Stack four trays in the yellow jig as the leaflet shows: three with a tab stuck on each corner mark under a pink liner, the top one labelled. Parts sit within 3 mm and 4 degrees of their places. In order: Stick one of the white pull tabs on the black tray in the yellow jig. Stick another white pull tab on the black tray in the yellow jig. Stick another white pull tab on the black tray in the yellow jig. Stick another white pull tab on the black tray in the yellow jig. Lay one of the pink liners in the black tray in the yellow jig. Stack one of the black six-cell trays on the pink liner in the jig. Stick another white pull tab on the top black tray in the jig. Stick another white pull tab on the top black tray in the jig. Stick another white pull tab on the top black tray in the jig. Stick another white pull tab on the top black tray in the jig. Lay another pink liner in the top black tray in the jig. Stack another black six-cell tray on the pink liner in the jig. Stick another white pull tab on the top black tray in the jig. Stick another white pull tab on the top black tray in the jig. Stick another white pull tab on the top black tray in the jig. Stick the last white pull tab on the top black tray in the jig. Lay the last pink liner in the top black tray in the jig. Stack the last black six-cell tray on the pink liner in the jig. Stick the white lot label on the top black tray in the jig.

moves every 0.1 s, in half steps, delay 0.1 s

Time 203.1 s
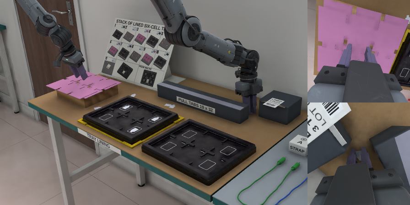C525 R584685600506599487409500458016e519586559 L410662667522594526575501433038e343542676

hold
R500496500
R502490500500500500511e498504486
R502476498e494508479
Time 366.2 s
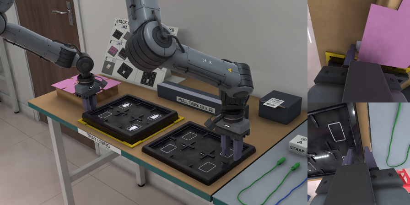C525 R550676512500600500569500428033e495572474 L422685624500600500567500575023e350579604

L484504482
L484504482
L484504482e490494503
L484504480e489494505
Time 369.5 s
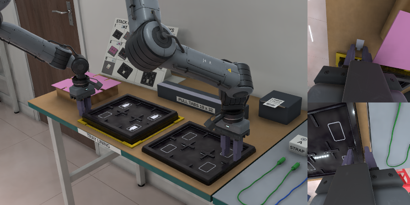C525 R550676512500600500569500428033e495572474 L418685619499600498565502576023e348577602

L491508493
L491508491
L489508491
L487508489
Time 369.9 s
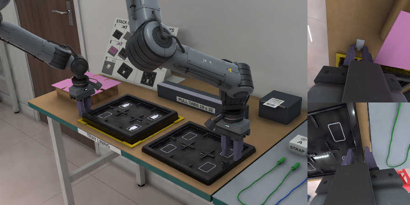C525 R551676512500600500569500428033e495572474 L418685619499600499565501576024e347576602

L487508487
L485508486
L484508484
L484508484e498498500
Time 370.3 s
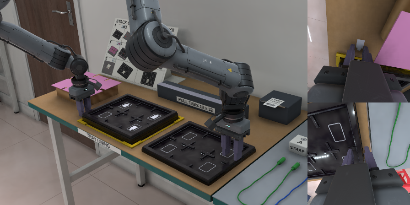C525 R551676513500600500569500428033e495572474 L418685619500600499565501576024e347576602

L482508482e498498500
L482508482e498498496
L480508480e499498492
L478508479e499496492
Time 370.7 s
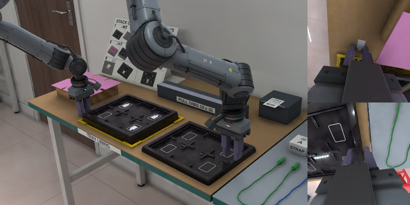C525 R551676513500600500569500428033e495572474 L417685618500600499565501576024e346575603

L484508482e501498494
L486508484
hold
hold
hold
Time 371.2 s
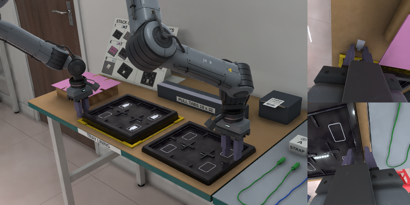C525 R551676513500600500569500428033e495572474 L416685617500600499565501576024e345575603

L489508489
L491506489498498502500
hold
L493504493498502502500
L494504497500506502500
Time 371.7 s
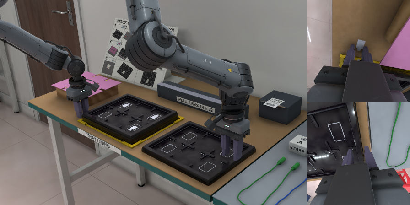C525 R550676512500600500569500428033e495572474 L416685617500600500565500576023e345575603

L494504501500510500500
L491504507500510500500
L487504513500508502500
L482504518
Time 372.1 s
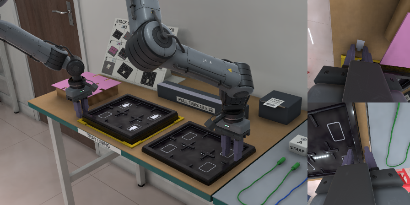C525 R551676512500600500569500428033e495572474 L415685618500600500570500571023e344574605

L482504516502506500500
L489504509502508500500
L494504503500514502500
L493504505500522502500
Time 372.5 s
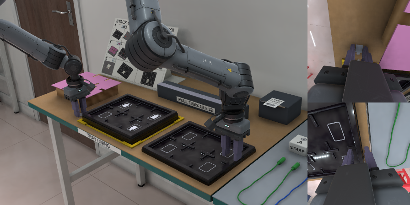C525 R551676512500600500569500428033e495572474 L413685619500600500575500566023e343574606

L495504506502528500500
L498504504502532500500e496502540
L500504504500532500500
L498504504500532500500
